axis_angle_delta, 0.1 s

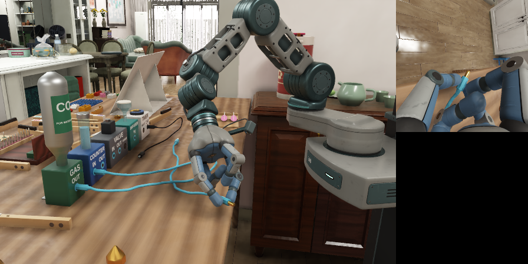R 468 192 43, -11 70 -70, 91 36 22, 10, tips 0 -15 158, 21 0 125, 0 14 160, 23 0 99. Base. Camera 616 820 380, -14 -95 -29, -99 15 0

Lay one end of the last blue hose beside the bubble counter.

position: 0.4 0.3 0.2; rotation: 0.04 0.24 -0.97 2.1; gripper: 0.0; thumb: 0.0 0.2 -0.1; index: 0.0 0.0 0.0; middle: 0.0 -0.6 -0.3; ring: 0.0 0.0 -0.1
base: 0.0 0.0 0.0
